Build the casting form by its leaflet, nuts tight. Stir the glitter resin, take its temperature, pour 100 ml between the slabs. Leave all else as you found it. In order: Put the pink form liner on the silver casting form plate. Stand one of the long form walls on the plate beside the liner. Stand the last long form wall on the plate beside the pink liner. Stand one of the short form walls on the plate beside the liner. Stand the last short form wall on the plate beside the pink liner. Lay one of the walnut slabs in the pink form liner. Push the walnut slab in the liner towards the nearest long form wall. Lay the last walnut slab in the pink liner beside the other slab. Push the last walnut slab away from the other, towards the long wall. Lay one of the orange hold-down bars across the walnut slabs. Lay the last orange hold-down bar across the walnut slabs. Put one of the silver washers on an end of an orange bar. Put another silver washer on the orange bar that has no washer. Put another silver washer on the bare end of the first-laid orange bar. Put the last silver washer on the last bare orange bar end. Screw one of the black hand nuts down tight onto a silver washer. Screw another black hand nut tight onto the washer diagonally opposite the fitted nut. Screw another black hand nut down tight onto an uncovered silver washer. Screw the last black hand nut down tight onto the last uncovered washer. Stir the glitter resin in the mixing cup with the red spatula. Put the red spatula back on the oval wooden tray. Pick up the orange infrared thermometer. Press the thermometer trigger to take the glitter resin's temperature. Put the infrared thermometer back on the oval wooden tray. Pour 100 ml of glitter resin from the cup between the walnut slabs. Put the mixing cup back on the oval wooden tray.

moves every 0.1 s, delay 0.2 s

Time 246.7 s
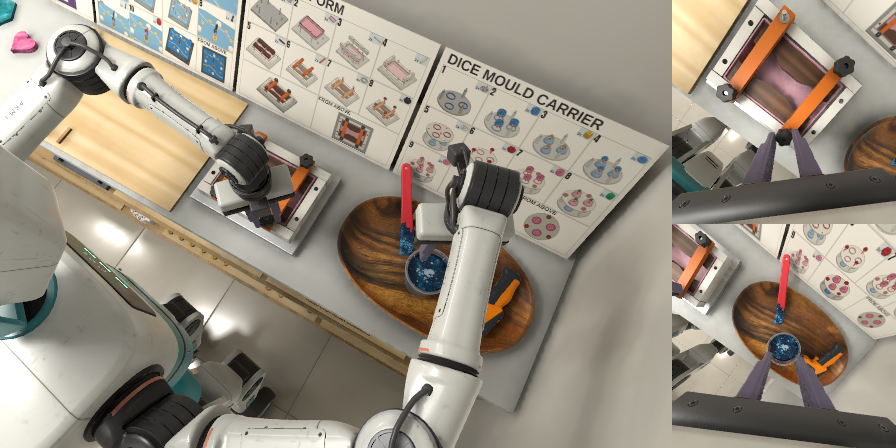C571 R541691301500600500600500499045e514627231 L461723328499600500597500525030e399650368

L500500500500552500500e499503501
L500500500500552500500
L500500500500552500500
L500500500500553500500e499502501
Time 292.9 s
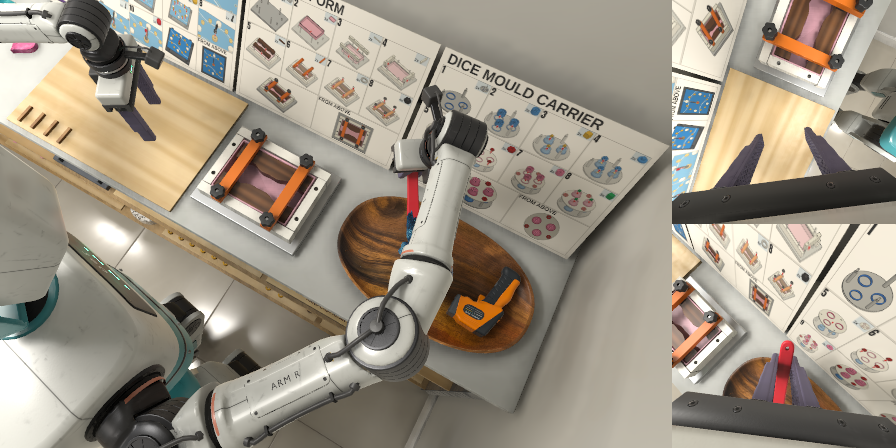C571 R533705348487594530599510512020e512640261 L403707377500600500501500400075e328651382

R501460475524493508500
R502467470525493507500
R504474465525493506500
R506478461525494505500
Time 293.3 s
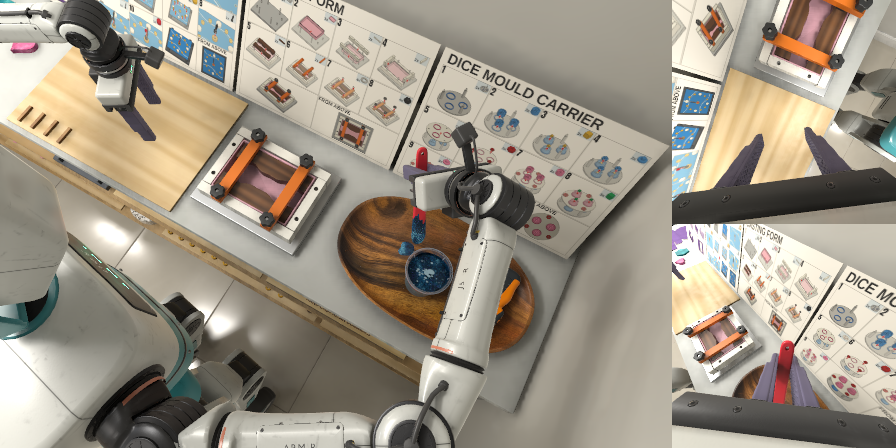C571 R532686338474576559596513526020e519641233 L403707377500600500501500400075e328651382

R508482458525495505500
R509485455525495505500
R509488454525496505500
R509491457523497504500
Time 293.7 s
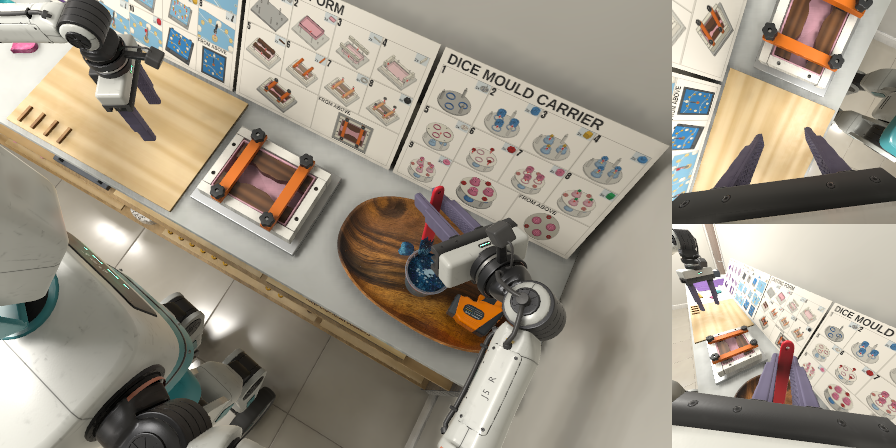C571 R535677320464547581593507537020e517653207 L403707377500600500501500400075e328651382

R506494473515498502500
R502498491
hold
hold
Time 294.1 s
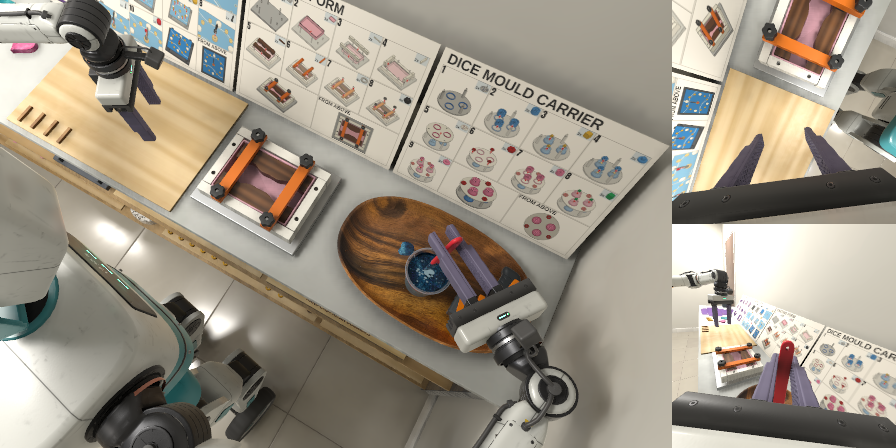C571 R538673305460521589591500541020e511659193 L403706377500600500501500400075e328651382

R500500500
hold
R501506499
R501516497
R501524497
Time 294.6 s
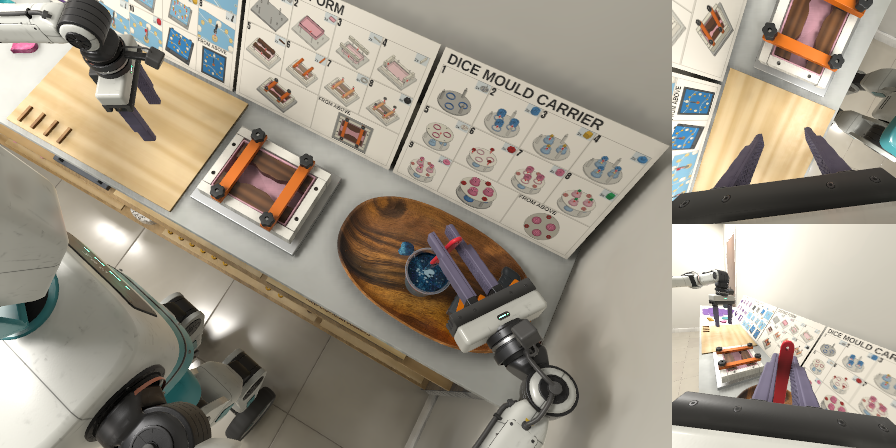C571 R538674305459522589591500542020e511659193 L403707377500600500501500400075e329651382

R501528499
R501529500
R500529500
R500530500
